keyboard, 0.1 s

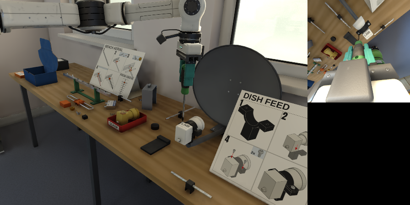R 111 225 715, 0 100 0, 22 0 -98, 33. Base. Camera 526, 1 39 92, 100 -2 0

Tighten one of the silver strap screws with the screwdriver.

> q13 x33
